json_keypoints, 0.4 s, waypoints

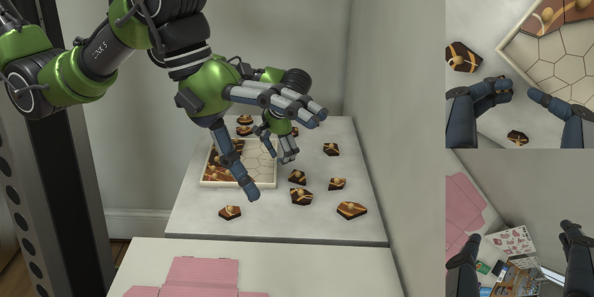R 775 -233 418, 85 -1 -53, 53 1 85, 126, tips 0 -75 146, 12 74 147, -12 74 147. L 475 326 52, 6 0 -100, -93 37 -5, 21, tips 0 20 130, 12 -18 131, -12 -18 131. Base. Camera 1006 -660 687, -52 71 -47, 82 57 -4
{"right": {"points": [673.2, -231.6, 481.4, 736.0, -233.2, 355.8, 813.6, -232.4, 479.6], "thumb": [0.0, -74.9, 145.6], "index": [11.5, 73.7, 146.7], "middle": [-11.5, 73.7, 146.7]}, "left": {"points": [468.1, 325.7, 171.4, 456.0, 333.3, 50.5, 494.0, 318.2, 52.6], "thumb": [0.0, 19.7, 129.8], "index": [11.5, -18.4, 130.7], "middle": [-11.5, -18.3, 130.6]}, "base": [0.0, 0.0, 0.000]}

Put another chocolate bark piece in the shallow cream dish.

{"right": {"points": [673.7, -231.6, 481.1, 736.6, -233.2, 355.5, 814.1, -232.4, 479.3], "index": [11.5, 73.6, 146.8], "middle": [-11.5, 73.6, 146.8]}, "left": {"points": [522.9, 338.6, 160.8, 507.4, 344.0, 40.2, 546.4, 331.1, 41.6], "thumb": [0.0, 19.9, 129.9], "index": [11.5, -18.5, 130.6], "middle": [-11.5, -18.2, 130.5]}, "base": [0.0, -0.2, 0.000]}
